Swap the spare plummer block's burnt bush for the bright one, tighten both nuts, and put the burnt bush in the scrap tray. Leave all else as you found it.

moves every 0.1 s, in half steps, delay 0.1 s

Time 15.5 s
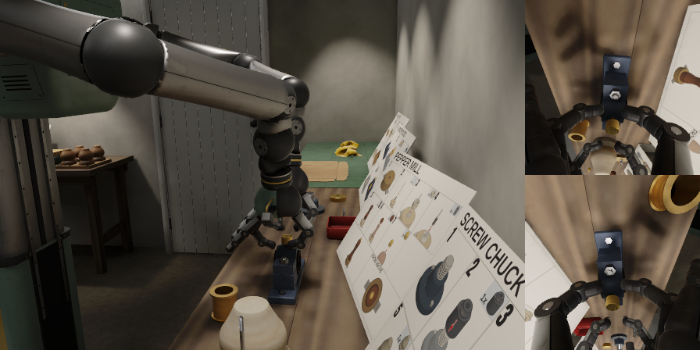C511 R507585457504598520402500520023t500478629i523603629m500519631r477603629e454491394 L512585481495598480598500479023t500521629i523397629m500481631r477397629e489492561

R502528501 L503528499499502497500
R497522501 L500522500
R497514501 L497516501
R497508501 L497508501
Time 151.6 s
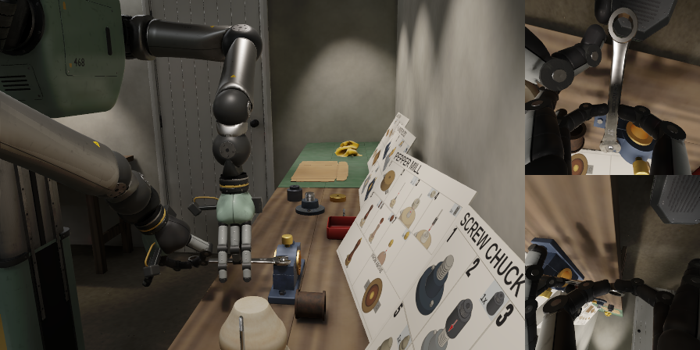C511 R462589456537580547407528525004t500488629i523602629m500510631r477601631e411495359 L485588457502600493509506599011t500516629i523422645m500487632r477422645e489476524

R498496521 L498498510500506500500e501492498
hold
hold
Rm500502501
R500498506500502500500 L499498504500500500500
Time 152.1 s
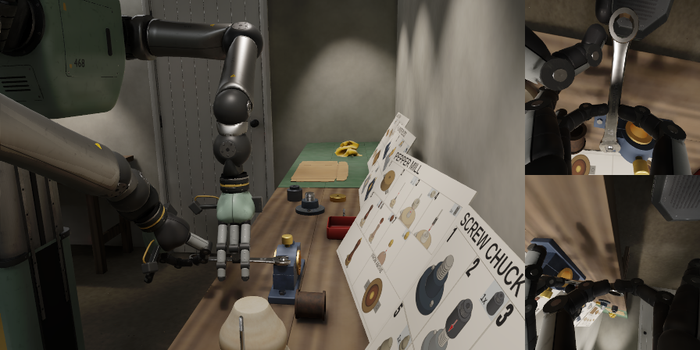C511 R462589458538581545408528528004t500488629i523602629m500510631r477601631e412497359 L485588458502600494512506599011t500516629i523422645m500487632r477422645e489475524

R500498515500506500500 L499498508500506500500
R499496523500510500500 L500498511498510499500
R498496521 L498498510498506499500
hold
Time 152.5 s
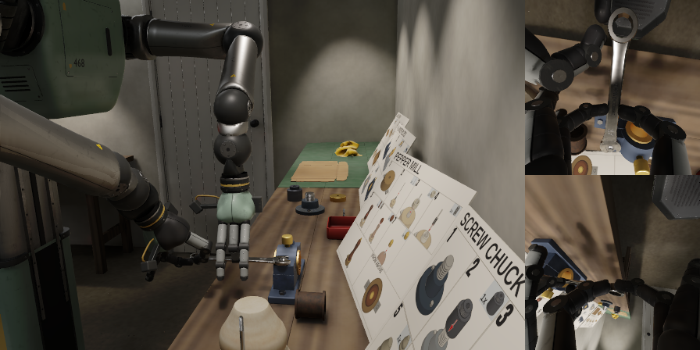C511 R462589459540581544409528532004t500488629i523602629m500510631r477601631e413498360 L485588458502600493516506599011t500516629i523422645m500488632r477422645e489475525

R500498506501502498500
hold
hold
R500496515500506500500 L499498508500506500500
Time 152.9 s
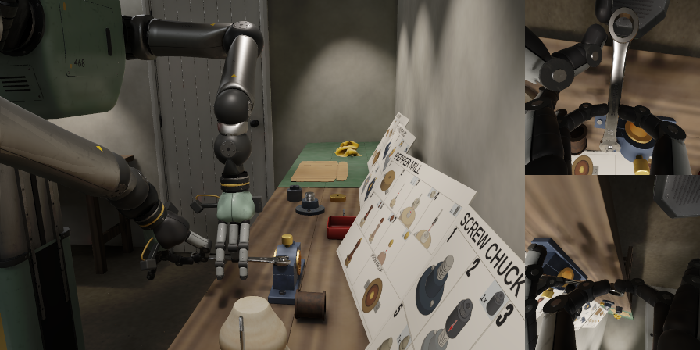C511 R462589460541580543410528533004t500488629i523602629m500510631r477601631e412499361 L485588459502600493517506598011t500516629i523422645m500488632r477422645e489474525

R499496523500510500500 L500498511500510500500
R500498522500508500500 L498498510
R499498513m500501501 L498498506500502500500
hold
